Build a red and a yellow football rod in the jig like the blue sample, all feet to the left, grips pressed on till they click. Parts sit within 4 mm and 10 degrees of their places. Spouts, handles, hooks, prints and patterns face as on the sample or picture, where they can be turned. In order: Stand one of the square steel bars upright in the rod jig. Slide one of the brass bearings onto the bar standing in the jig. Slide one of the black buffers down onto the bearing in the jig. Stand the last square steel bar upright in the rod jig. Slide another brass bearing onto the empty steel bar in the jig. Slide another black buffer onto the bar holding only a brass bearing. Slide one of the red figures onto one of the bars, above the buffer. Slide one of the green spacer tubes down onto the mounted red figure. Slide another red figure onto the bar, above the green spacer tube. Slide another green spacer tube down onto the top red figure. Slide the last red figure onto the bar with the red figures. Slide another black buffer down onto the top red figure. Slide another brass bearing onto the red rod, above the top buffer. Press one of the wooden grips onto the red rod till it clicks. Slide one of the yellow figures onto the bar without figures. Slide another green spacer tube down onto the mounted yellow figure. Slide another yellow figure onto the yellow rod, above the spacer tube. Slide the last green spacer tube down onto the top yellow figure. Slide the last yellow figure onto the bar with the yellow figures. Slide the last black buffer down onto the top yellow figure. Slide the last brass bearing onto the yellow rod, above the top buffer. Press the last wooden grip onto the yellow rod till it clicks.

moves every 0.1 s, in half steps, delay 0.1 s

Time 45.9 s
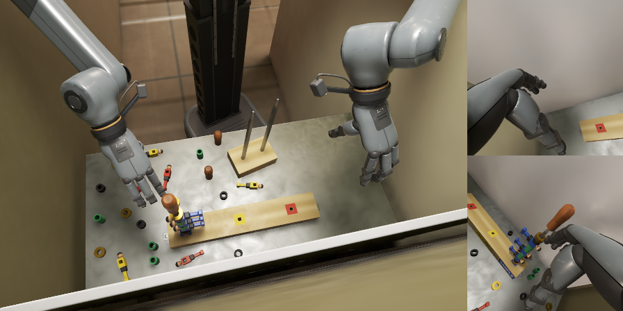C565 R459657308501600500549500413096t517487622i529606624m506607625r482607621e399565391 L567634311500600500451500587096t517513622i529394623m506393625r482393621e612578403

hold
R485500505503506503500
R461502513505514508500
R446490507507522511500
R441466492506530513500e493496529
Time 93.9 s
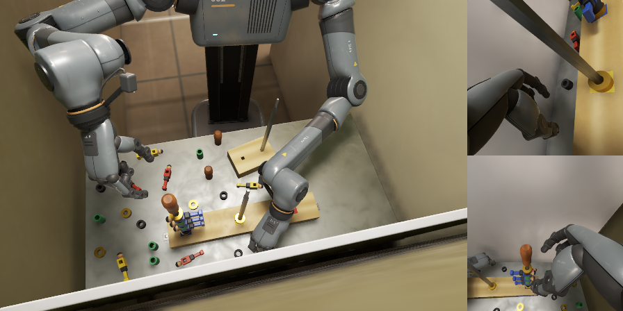C565 R461633298546589501483509402036t516511623i527582625m506544575r487541566e394633386 L532719279517597480565504576032t517487624i527421625m506456575r487460567e592669379

R442578461501488492500 L469506491486534492500
R456592470500484494500 L469506491486534492500
R465600478500480494500 L469506491485532494500
R477604487500478494500 L469506491484532496500
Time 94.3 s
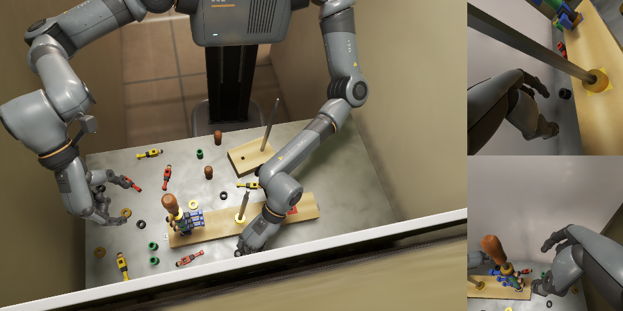C565 R449649289551586506494511401036t516511623i527582625m506544575r487541566e395640389 L525721276516593466582507557032t517487624i527421625m506456575r487460567e591666376

R484606492500478496500 L469508491482532495500
R489606496500478496500 L471510493482532495500
R491606501501476496500 L472514494484530498500
R494606504501476498500 L479516494485526499500
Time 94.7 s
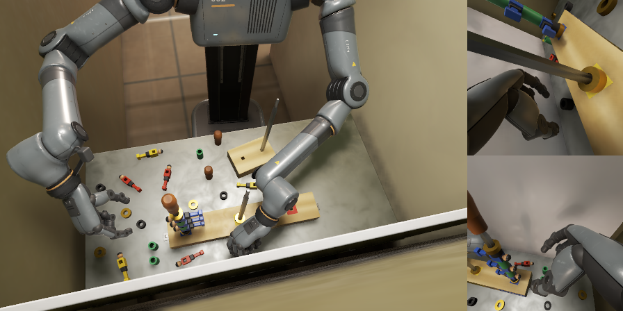C565 R444672287553584515511511401036t516511623i527582625m506544575r487541566e398650390 L518722273509587451593509534032t517487624i527421625m506456575r487460567e589663373

R492600503501476498500 L484518496487520499500
R486582503501478498500 L492510499493512502500
R481556504501484498500
R486530503500492500500 L500498500500500500500
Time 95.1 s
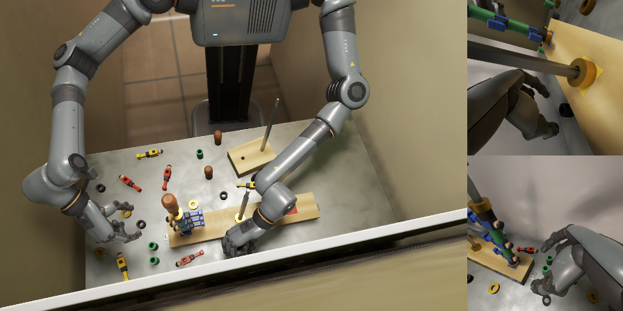C565 R442693287551582525528511405036t516511623i527582625m506544575r487541566e402657387 L514726272501582443598511519032t517487624i527421625m506456575r487460567e588661371

hold
hold
hold
hold
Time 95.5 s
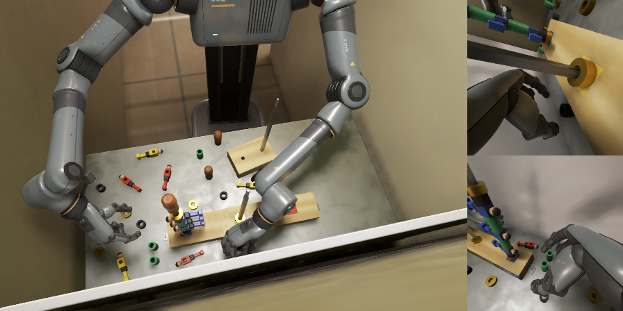C565 R440697288550582527532511406036t516511623i527582625m506544575r487541566e403658387 L514725272501582443598511519032t517487624i527421625m506456575r487460567e588661371

L500516500t500497500i500503500
L500530500t500494500i500505500
L500534500
L500530500i500505500
